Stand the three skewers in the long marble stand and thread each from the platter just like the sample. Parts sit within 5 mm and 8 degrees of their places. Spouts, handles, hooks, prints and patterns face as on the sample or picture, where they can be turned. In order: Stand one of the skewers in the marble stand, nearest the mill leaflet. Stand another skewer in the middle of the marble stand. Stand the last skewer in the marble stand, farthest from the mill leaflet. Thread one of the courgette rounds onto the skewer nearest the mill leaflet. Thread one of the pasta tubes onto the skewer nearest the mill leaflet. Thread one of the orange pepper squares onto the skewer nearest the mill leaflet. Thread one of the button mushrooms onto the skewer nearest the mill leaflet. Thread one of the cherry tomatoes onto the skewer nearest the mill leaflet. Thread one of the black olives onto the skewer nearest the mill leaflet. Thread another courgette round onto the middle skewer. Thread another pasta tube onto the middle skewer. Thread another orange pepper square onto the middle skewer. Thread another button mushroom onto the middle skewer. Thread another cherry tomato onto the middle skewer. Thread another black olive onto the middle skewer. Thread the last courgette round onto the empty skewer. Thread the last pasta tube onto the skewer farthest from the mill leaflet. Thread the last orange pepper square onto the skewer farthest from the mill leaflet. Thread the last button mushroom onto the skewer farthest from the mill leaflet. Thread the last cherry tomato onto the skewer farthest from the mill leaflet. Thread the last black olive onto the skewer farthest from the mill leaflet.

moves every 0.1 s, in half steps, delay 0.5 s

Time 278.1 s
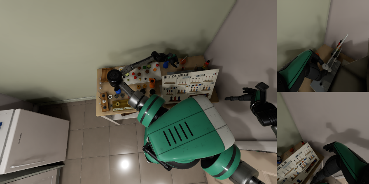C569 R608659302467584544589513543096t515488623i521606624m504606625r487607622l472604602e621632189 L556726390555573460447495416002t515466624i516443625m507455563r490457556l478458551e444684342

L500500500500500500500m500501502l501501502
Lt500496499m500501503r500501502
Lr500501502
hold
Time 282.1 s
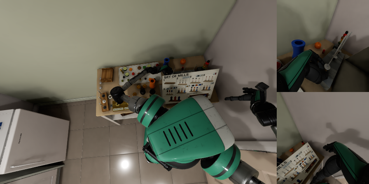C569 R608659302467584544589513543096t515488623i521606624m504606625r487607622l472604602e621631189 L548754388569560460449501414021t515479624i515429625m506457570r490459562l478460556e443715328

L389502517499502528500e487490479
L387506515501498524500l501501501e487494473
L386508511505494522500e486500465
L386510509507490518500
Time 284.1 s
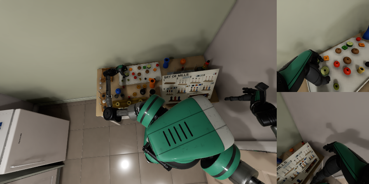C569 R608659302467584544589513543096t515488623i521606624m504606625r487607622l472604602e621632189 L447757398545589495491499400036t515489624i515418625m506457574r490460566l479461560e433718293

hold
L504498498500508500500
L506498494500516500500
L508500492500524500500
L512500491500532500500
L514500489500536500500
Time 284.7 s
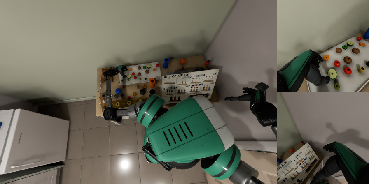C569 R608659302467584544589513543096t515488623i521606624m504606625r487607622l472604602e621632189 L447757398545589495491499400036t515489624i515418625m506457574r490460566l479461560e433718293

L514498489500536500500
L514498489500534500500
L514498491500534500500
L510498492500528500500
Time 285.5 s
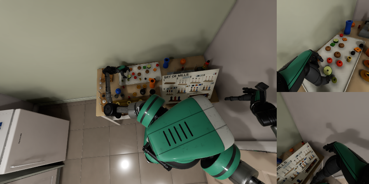C569 R608659302467584544589513543096t515488623i521606624m504606625r487607622l472604602e621632189 L451756394541589480456500410036t515489624i515418625m506457574r490460566l479461560e433717301

hold
hold
hold
hold
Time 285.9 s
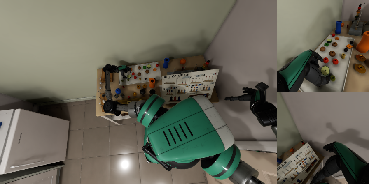C569 R608659302467584544589513543096t515488623i521606624m504606625r487607622l472604602e621632189 L452756392537589473442500418036t515489624i515418625m506457574r490460566l479461560e433715305

L500506500500502500500t500495500i500505500
L500512500500504500500
L500518500500504500500i500505500
L500522500500504500500t500496500i500504500
L502524500r500500499l500500499
L500524500t500499500i500501500
L500516498t500499500i500502500
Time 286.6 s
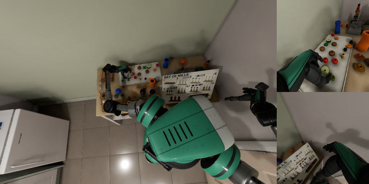C569 R608659302467584544589513543096t515488623i521606624m504606625r487607622l472604602e621632189 L452758392536589473441499420031t515485624i515421625m506457574r490460566l479461560e433715305

Lt500496500i500505500m500500498r500500498l500499498
Lt500498500i500501500m500499500r500500501l500500501
Lt499500500i499498500r500500501l500500501
hold
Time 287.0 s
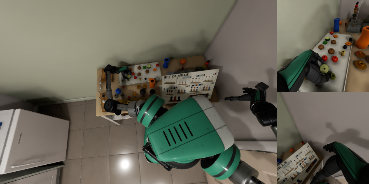C569 R608659302467584544589513543096t515488623i521606624m504606625r487607622l472604602e621632189 L453762392536589472439499421026t515482624i515425625m506457574r490460566l479461559e434716306

Lt500496500i500504500m500500501
L500498502t500495500i500504500
Li500505500
Lt500496500i500505500
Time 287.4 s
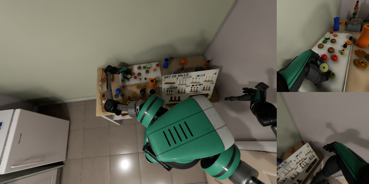C569 R608659302467584544589513543096t515488623i521606624m504606625r487607622l472604602e621632189 L452763392536589472439499421024t516480624i515426625m506456573r490460566l479461559e434717306

L500500500t500498500i501503500
Lt500496499i501504499m500500497r500500497l501500498
L500494500t500494499i500506499
L500482500m500500497r500500497l501500497
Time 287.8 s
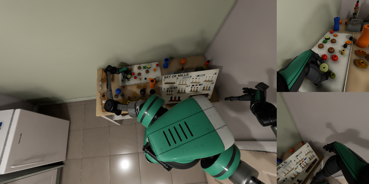C569 R608659302467584544589513543096t515488623i521606624m504606625r487607622l472604602e621632189 L452763392536589472439499421020t515477624i515428625m506456574r490460566l478461560e434717307

L504464500500500498500m500500497r500500497
L512442497502500492500m500500497l500499498
L528426497505498482500i501505499r500499498e498500490
L548424498507500474500e502506490
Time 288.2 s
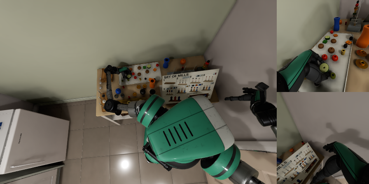C569 R608659302467584544589513543096t515488623i521606624m504606625r487607622l472604602e621632189 L452763392536589472439499421019t515477624i516429625m506456573r490460565l479461559e434717307

L566430501507502470500e506514496
L578436506507504470500
L585440512507506474500
L587442514505508478500
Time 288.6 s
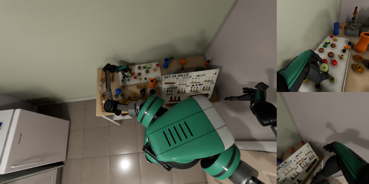C569 R608659302467584544589513543096t515488623i521606624m504606625r487607622l472604602e621632189 L456752392542587474440505420018t515476625i515430625m506456569r490460561l479460555e434716305

L589446516503508482500
L591450516503510484500e507496532
L595454518503510486500e506490538
L597456520504512490500
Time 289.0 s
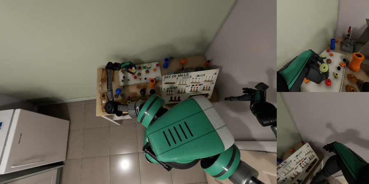C569 R608659302467584544589513543096t515488623i521606624m504606625r487607622l472604602e621632189 L470739393556579477440520422018t515476625i515430625m506456568r490459561l479460555e435719305

L597460520504512492500
L597460520504512494500
L599464520502512496500
L601466519502514498500e511452562
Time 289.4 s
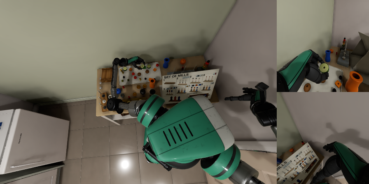C569 R608658302467584544589513543096t515488623i521606624m504606625r487607622l472604602e621632189 L489727396564572475438529427018t515476625i515430625m506456568r490459561l479460555e437720310

L603470517504514498500e513438565
L603472517504514500500
L595476514502512502500
L567484511502508504500e514396545
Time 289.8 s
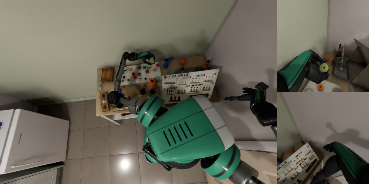C569 R608659302467584544590513543096t515488623i521606624m504606625r487607622l472604602e621632189 L513718401565569469432534435018t515476625i515430625m506456568r490459561l479460555e440714324

L538492508e511386528
L530494507500502502500e519394525
L532494507500502502500e525436525
L538498506500504504500e525478525
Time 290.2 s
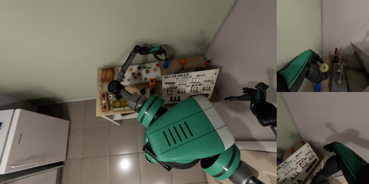C569 R608659302467584544590513543096t515488623i521606624m504606625r487607622l472604602e621631188 L534712404561570463425535443018t515476625i515430625m506456568r490459561l479460555e443698339

L546490508502506504500e531486529
L572490507502510508500e552478542
L598490502503514512500e574470551
L612494495503516518500e590466552
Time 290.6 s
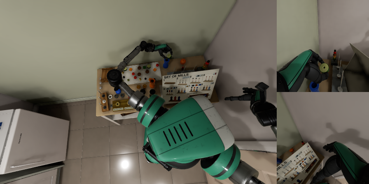C569 R608659302467584544589513543096t515488623i521606624m504606625r487607622l472604602e621632189 L542710405558572461423533446018t515476625i515430625m506456568r490459561l479460555e447677345

L614498491503514522500
L611504483503512524500
L603512473503512528500
L588520464505510532500e589472516
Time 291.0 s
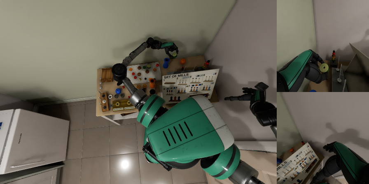C569 R608658302467584544590513543096t515488623i521606624m504606625r487607622l472604602e621632189 L554709406553575459418531451018t515476625i515430625m506456568r490459561l479460555e454674350

L572522463505506530500e570484509
L549516470505504522500e548494506
L527512481503502514500e532494503
hold
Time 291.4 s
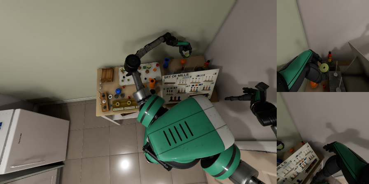C569 R608659302467584544590513543096t515488623i521606624m504606625r487607622l472604602e621632189 L577709403535582455409517461018t515476625i515430625m506456568r490459561l479460555e475666360

L502500500t501494499m500500499r500499499l500500499
L500498500
hold
hold
